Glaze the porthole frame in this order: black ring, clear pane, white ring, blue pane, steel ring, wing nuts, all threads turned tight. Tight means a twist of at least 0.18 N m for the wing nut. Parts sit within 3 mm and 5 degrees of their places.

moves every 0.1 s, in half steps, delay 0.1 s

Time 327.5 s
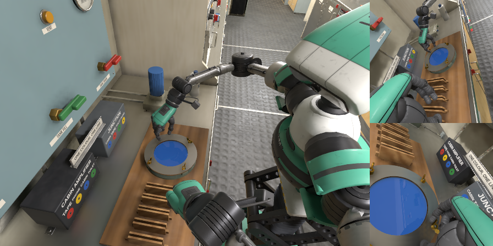C542 R486661412501600500426500433022t515522624i515573625m506543574r490540566l479539559e570613481 L511622312501600500535500406025t515473624i523433626m506432625r490460566l478461559e578595237

R487500501
R488500503
R487500506i499502500
R489500509
R490500511i499500501
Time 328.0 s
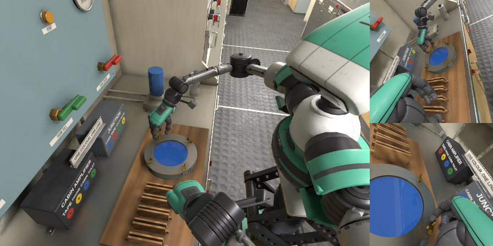C542 R483661413501600500426500433023t515521624i515575625m506543574r490540566l479539559e569613480 L511622312501600500535500406025t515473624i523433626m506432625r490460566l478461559e578595237

R493500511
R493500511i499500500
R494500513i499500500
R496500516i499499500
R499500517
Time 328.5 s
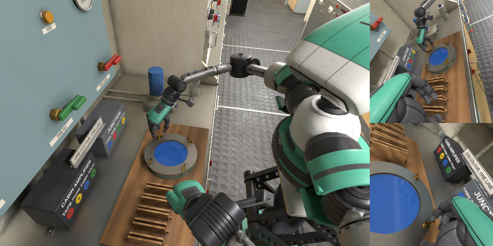C542 R482661415501600499426500433022t515521624i515574626m506543574r490540566l479539559e568613479 L511622312501600500535500406025t515473624i523433626m506432625r490460566l478461559e578595237

R500502516i499498499
R503502517i499497499
R504502519i499496499
R506500517i499495499
R509500515i499493499
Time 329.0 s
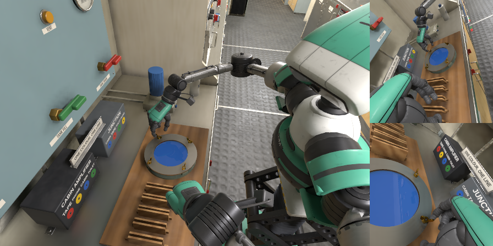C542 R482661418501600499426500433024t515521624i515577626m506543574r490540566l479539559e570613480 L511622312501600500535500406025t515473624i523433626m506432625r490460566l478461559e578595237

R499500498500500500500i499492499
Ri500490499
Ri500490499
Ri501492499
hold
hold
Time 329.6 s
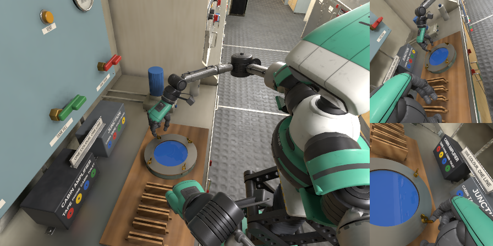C542 R482661418501600499426500432022t515521624i514573625m506543574r490540566l479539559e570613480 L511622312501600500534500406025t515473624i523433626m506432625r490460566l478461559e578595237

R507472500
R520450498
R562452486i501492499
R606478471i501500500
R628494465500502500500i500504501
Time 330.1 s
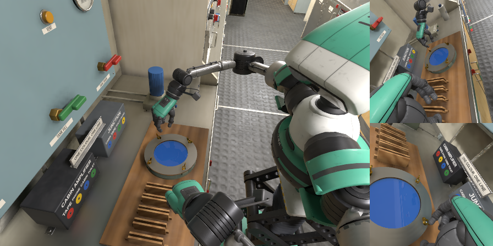C542 R490654416500600499426500433019t515521624i515567625m506543574r490540566l479539559e573611482 L510622312501600500534500406025t515473624i523433626m506432625r490460566l478461559e578595237

R624500465i499505501
R597504472
R566508481i500502500
R533508489
hold
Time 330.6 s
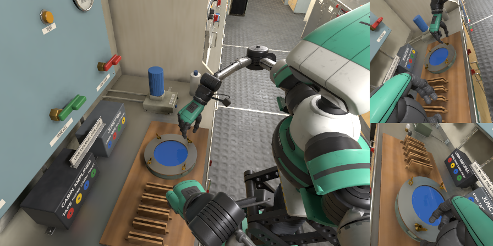C542 R514655409500600499425499433021t515522624i515572625m506543574r490540566l479539559e588608489 L511622312501600500535500406025t515473624i523433626m506432625r490460566l478461559e578595237

hold
hold
R500510500502500499500
R500520500
R500526500e497500499
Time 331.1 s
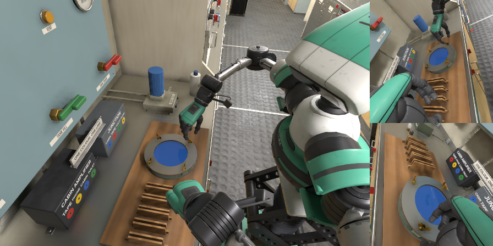C542 R514657409501600500425501433021t515522624i515572625m506543574r490540566l479539559e588608489 L511622312501600500534500406025t515473624i523433626m506432625r490460566l478461559e578595237

R498524501
R497514511
R499506522
R505500527
R513500525
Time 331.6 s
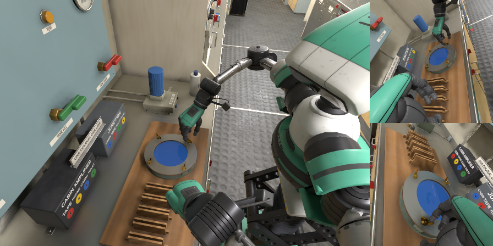C542 R514661411501600500426501433021t515522624i515572625m506543574r490540566l479539559e589608489 L511622312501600500535500406025t515473624i523433626m506432625r490460566l478461559e578595237

R520500518
R527500510i499496500
R529500499i500494499
R528500488
R522500478i501492499
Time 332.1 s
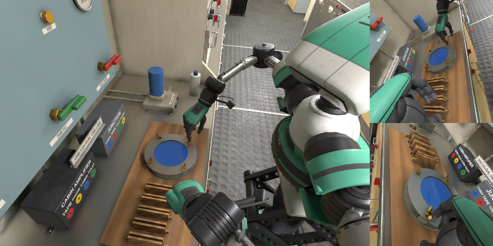C542 R518661415500600500425500434024t515521624i514577626m506543574r490540566l479539559e596606491 L511622312501600500535500406025t515473624i523433626m506432625r490460566l478461559e578595237

R515500467i502493500
R503500466i502494500
R494500466
R479502477
R471502487500498500500i500504501
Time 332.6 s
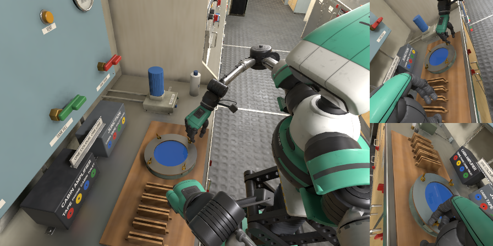C542 R520660408501600500425501434018t515521624i516565625m506543574r490540566l479539559e592608490 L511622312501600500534500406025t515473624i523433626m506432625r490460566l478461559e578595237

R469502503i499506501
R473500514i499507501
R481500523i498507500
R488500531i498507500
R501500532
